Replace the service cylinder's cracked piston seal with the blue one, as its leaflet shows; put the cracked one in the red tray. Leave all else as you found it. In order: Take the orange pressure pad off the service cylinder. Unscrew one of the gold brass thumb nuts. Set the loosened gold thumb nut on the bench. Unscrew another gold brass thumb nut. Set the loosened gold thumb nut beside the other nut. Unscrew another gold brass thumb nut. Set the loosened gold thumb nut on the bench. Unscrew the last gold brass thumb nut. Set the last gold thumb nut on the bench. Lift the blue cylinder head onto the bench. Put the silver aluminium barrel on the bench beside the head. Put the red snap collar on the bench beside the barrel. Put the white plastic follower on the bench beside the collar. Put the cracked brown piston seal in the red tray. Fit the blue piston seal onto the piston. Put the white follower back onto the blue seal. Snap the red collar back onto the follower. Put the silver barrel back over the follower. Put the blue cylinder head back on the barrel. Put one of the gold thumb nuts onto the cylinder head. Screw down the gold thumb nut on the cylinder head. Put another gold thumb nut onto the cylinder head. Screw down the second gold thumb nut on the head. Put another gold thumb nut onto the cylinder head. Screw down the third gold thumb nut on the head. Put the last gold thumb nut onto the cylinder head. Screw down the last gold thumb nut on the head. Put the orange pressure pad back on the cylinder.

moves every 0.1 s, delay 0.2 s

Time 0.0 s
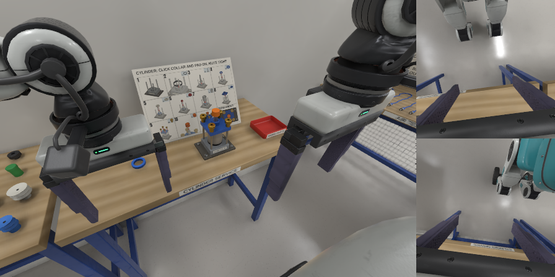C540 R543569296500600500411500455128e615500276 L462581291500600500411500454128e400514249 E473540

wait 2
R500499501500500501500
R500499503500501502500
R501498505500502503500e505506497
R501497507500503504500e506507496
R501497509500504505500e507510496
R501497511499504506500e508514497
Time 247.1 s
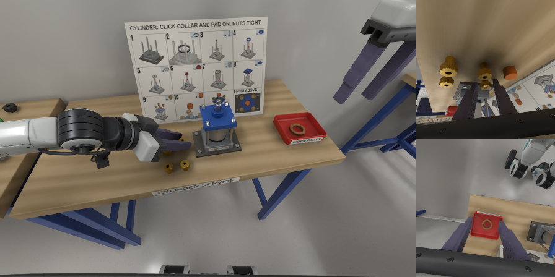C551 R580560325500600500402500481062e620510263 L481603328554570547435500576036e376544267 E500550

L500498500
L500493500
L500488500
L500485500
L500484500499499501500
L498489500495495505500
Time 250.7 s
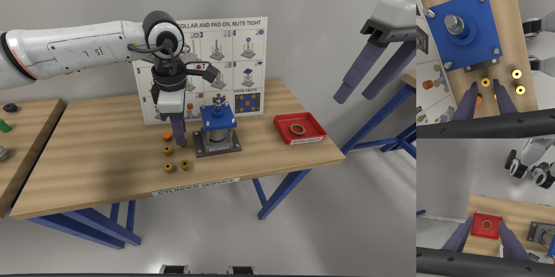C551 R580561325500600500402500481062e620510263 L479597327499600500508500400037e411531295 E500550

hold
L500500500
hold
hold
L500504500
L500509500
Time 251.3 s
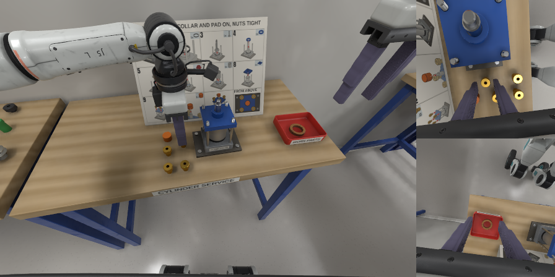C551 R580561325500600500402500481062e620510263 L479597327499600500519500402037e412531295 E500550

L500513500
L500515500
L500512500
L501507500
L501503500
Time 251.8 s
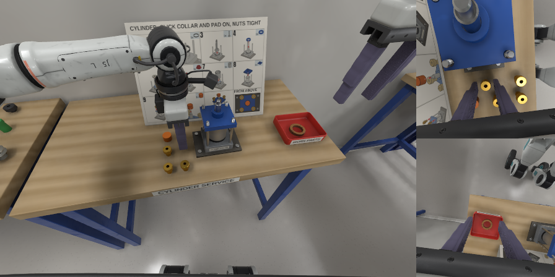C551 R580561325500600500402500481062e620510263 L479603327499600500519500402037e412533295 E500550

L500501500
hold
L500500500500500499463
L500500500
hold
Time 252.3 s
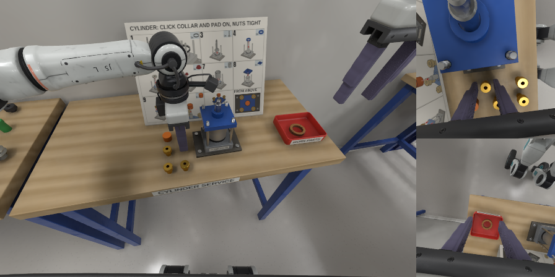C551 R580561325500600500402500481062e620510263 L480604327500600500519500402037e412534295 E500550

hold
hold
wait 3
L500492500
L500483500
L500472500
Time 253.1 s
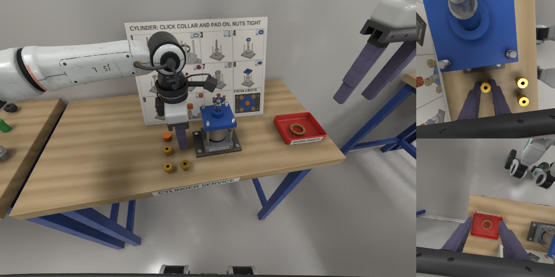C551 R580561325500600500402500481062e620510263 L480604327500600500519500402023e411534295 E500550

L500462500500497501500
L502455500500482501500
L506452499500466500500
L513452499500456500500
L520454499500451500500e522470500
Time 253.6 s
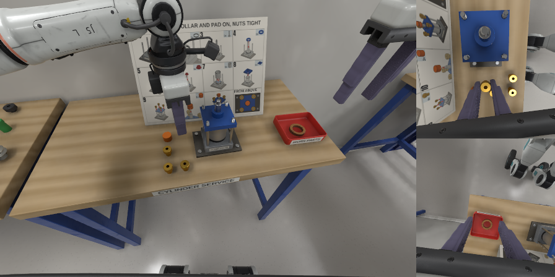C551 R580561325500600500402500481062e620510263 L480585327500600500537500407019e412526295 E500550

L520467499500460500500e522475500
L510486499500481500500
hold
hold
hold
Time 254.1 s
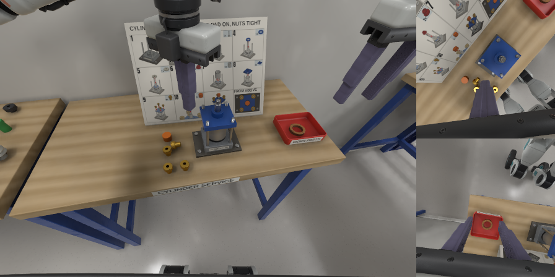C551 R580561325500600500402500481062e619510263 L488568326500600500584500445000e420514295 E500550

L498504500500494500537
L495508500500486501500
L494511499499481501500
L494512499499479500500
L494513499500476500500
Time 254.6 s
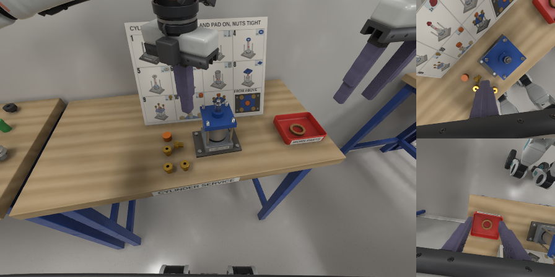C551 R580561325500600500402500481062e620510263 L486571326499600500590501457000e420515295 E500550

L493513500500473500500
L494513499499470500500
L494512499499468500500
L494512499499466500500
L494513499498465499500
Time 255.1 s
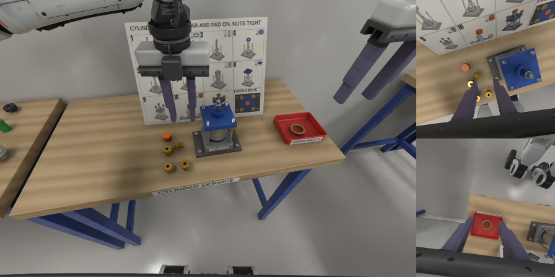C551 R580561325500600500402500481062e620510263 L483578326500600498600500506037e416517294 E500550

L494513499498465499500
L494513500498465499500
L495513500498465499500
L495513500498465498500
L495512499499466498500e488501495
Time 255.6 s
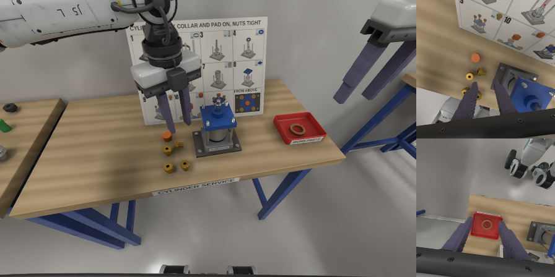C551 R580561325500600500402500481062e620510263 L480585325503600496575500566037e411519293 E500550

L495513500499467498500e488501495
L497512500499469497500e488503495
L497513500499471496500e488504495
L497513500499474496500
L497513501499477496500
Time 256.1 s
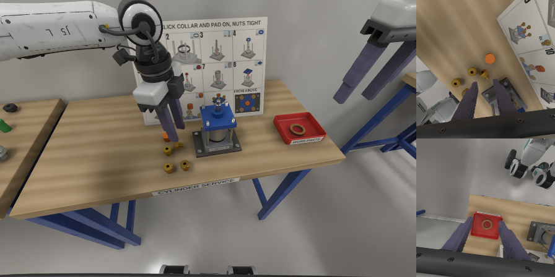C551 R580561325500600500402500481062e620510263 L477592325510599498523500597037e405521291 E500550

L498511501500481495500
L500508501500485495500
L500505500500491497500
hold
hold
